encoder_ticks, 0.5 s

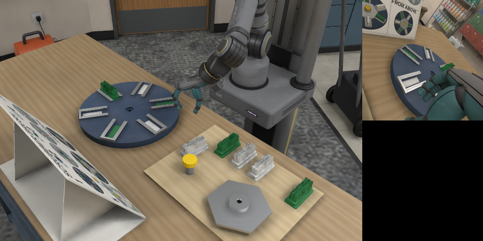R joints -16 9 11 109 -44 65 114, 465 76 108, 11 4 -99, 42 -91 1, 38, tips 13 14 104, 18 65 105, 3 64 105. Torso joints 490. Base. Camera 1036 654 726, -53 -56 -63, -73 69 0
1871,2148,2172,3284,1543,2787,3343,38,13,14,104,18,65,105,3,64,105,490,0,0,2048

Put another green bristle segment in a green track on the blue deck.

1728,2280,2275,3171,1568,3019,3793,38,12,13,104,18,65,105,3,64,105,489,0,0,2048
